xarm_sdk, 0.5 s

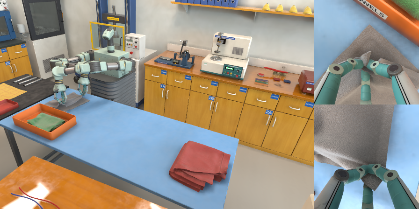R 402 -36 71, 23 -7 -97, -81 54 -23, 0, tips 0 -3 145, 5 4 147, -8 8 148. L 588 -78 63, 18 16 -97, 89 -44 10, 7, tips 0 7 145, 9 -10 146, -11 -8 146. Base. Camera 1616 1232 940, -79 -36 -50, -45 89 5
right.set_servo_cartesian([401.9, -35.7, 71.4, -166.5, 4.0, -123.1])
right.set_gripper_position(0)
right.move_thumb(0.0, -3.0, 145.4)
right.move_index(4.8, 4.3, 147.5)
right.move_middle(-7.9, 8.0, 147.5)
left.set_servo_cartesian([588.4, -77.8, 63.0, 174.3, -12.7, 64.9])
left.set_gripper_position(40)
left.move_thumb(0.0, 7.1, 145.5)
left.move_index(9.4, -9.7, 145.9)
left.move_middle(-10.5, -8.4, 145.7)
base.move(0.0, 0.0, 0.0)

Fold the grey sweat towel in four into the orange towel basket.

right.set_servo_cartesian([410.4, -15.9, 54.6, -166.2, 3.0, -123.1])
right.set_gripper_position(301)
right.move_thumb(0.0, 27.4, 121.2)
right.move_index(-32.4, -18.4, 105.9)
right.move_middle(30.4, -16.9, 107.3)
left.set_servo_cartesian([596.4, -60.1, 49.6, 177.1, -6.9, 64.5])
left.set_gripper_position(222)
left.move_thumb(0.0, -23.4, 122.0)
left.move_index(-24.5, 14.2, 111.9)
left.move_middle(24.7, 13.9, 111.7)
base.move(0.0, -0.2, 0.0)
